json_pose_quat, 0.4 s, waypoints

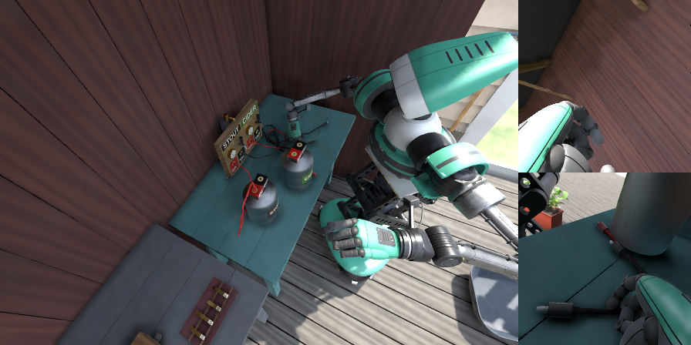R 263 -435 767, -32 14 -94, 40 92 0, 40, tips 15 8 115, 15 84 116, 7 43 74, -10 40 66, -21 39 59. L 497 336 1339, 78 -27 -57, -53 19 -82, 14, tips 17 -27 106, 17 -68 107, 7 -44 74, -10 -40 66, -22 -39 59. Base. Camera 634 512 1898, -5 -58 -81, -96 24 -11
{"right": {"position": [0.263, -0.435, 0.767], "rotation": [0.171, -0.201, -0.964, -0.035], "gripper": 0.040, "thumb": [0.015, 0.008, 0.115], "index": [0.015, 0.084, 0.116], "middle": [0.007, 0.043, 0.074], "ring": [-0.010, 0.040, 0.066], "little": [-0.021, 0.039, 0.059]}, "left": {"position": [0.497, 0.336, 1.339], "rotation": [0.272, -0.511, 0.723, -0.378], "gripper": 0.014, "thumb": [0.017, -0.027, 0.106], "index": [0.017, -0.068, 0.107], "middle": [0.007, -0.044, 0.074], "ring": [-0.010, -0.040, 0.066], "little": [-0.022, -0.039, 0.059]}, "base": [0.000, 0.000, 0.000]}

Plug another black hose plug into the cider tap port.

{"right": {"position": [0.261, -0.437, 0.771], "rotation": [0.175, -0.193, -0.965, -0.031], "gripper": 0.035, "thumb": [0.015, 0.013, 0.108], "index": [0.015, 0.080, 0.109], "middle": [0.006, 0.043, 0.073], "ring": [-0.011, 0.040, 0.065]}, "left": {"position": [0.497, 0.335, 1.339], "thumb": [0.017, -0.026, 0.106], "middle": [0.006, -0.044, 0.074], "ring": [-0.010, -0.041, 0.066], "little": [-0.021, -0.039, 0.059]}}
